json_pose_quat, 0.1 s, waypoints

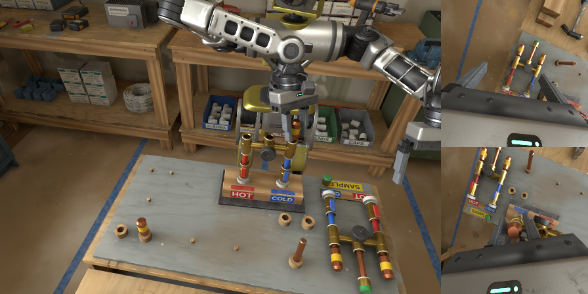R 424 3 260, 33 20 -92, 51 -86 0, 36. L 546 272 265, 36 4 -93, 10 -99 0, 110. Base. Camera 1016 -125 739, -73 -8 -67, -12 99 0
{"right": {"position": [0.424, 0.003, 0.260], "rotation": [0.052, -0.945, -0.262, -0.191], "gripper": 0.036}, "left": {"position": [0.546, 0.272, 0.265], "rotation": [0.010, -0.982, -0.049, -0.182], "gripper": 0.110}, "base": [0.000, 0.000, 0.000]}

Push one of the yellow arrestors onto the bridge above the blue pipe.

{"right": {"position": [0.423, 0.003, 0.261], "rotation": [0.052, -0.946, -0.260, -0.185], "gripper": 0.046}, "left": {"position": [0.545, 0.272, 0.265], "rotation": [0.010, -0.982, -0.047, -0.184]}}
